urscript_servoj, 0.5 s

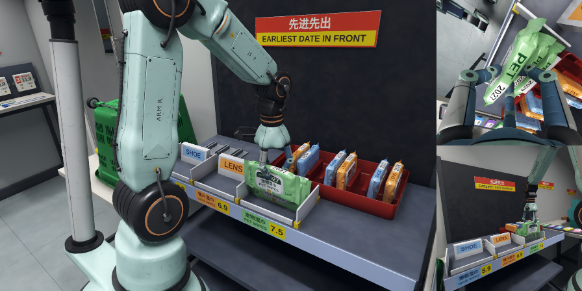R joints 10 -3 125 3 47 -13, 329 -58 127, 1 0 -100, 100 2 1, 27, tips 0 -22 147, 17 11 146, -17 11 147. Torso joints 173. Base. Camera -287 -429 556, 66 62 -43, 65 -75 -8
servoj([0.1738, -0.0486, 2.1730, 0.0457, 0.8241, -0.2232])
rq_move(207)
set_thumb([0.000, -0.022, 0.147])
set_index([0.017, 0.011, 0.146])
set_middle([-0.017, 0.011, 0.147])
set_torso([0.173])
set_base([0.000, 0.000, 0.0000])

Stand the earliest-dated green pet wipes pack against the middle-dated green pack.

servoj([0.1732, -0.0386, 2.1813, 0.0464, 0.8047, -0.2260])
rq_move(211)
set_thumb([0.000, -0.020, 0.147])
set_index([0.018, 0.011, 0.146])
set_middle([-0.017, 0.010, 0.147])
